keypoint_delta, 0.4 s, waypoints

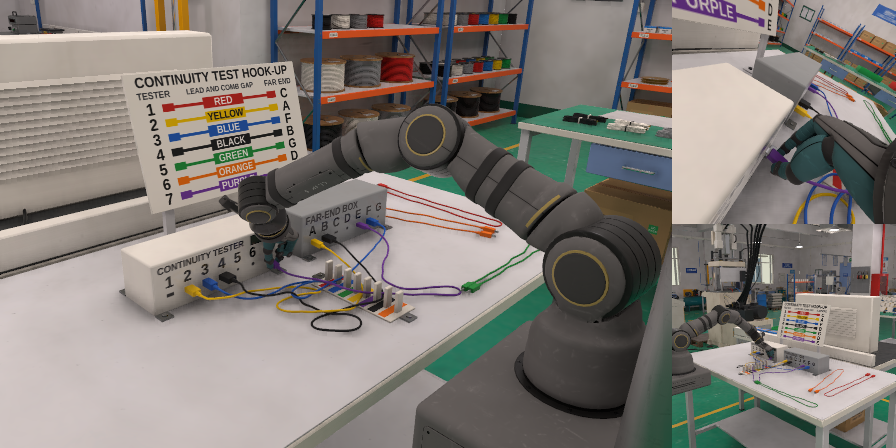R -104 494 1031, -27 94 23, 67 1 74, 1, tips 9 30 104, 13 49 106, 6 38 53. Base. Camera 525, 1 37 93, 100 -3 0

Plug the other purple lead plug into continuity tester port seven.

R492499505502500503496500496t508526488i505471484m500500499 B500500500
